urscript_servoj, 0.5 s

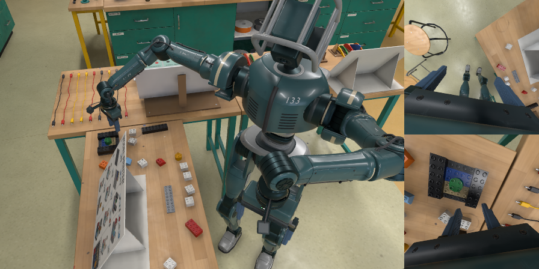R joints 59 97 -90 73 -76 61 -14, 258 -682 67, 0 0 -100, -24 -97 0, 46. L joints 117 27 -101 73 -68 98 -135, 530 160 371, 0 0 -100, 0 -100 0, 110. Torso joints 488. Base. Camera 935 243 1044, -61 -39 -69, -55 84 1
servoj([1.0232, 1.6982, -1.5747, 1.2711, -1.3272, 1.0724, -0.2457]) # right
rq_move(149) # right
servoj([2.0351, 0.4766, -1.7645, 1.2655, -1.1865, 1.7190, -2.3636]) # left
rq_move(0) # left
set_torso([0.488])
set_base([0.000, 0.000, 0.0000])

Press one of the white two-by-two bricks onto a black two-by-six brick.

servoj([1.1287, 1.7947, -1.7039, 1.4361, -1.3721, 1.0296, -0.5672]) # right
servoj([2.0292, 0.4789, -1.7588, 1.2699, -1.1925, 1.7188, -2.3604]) # left
set_torso([0.490])
set_base([0.000, 0.000, -0.0001])
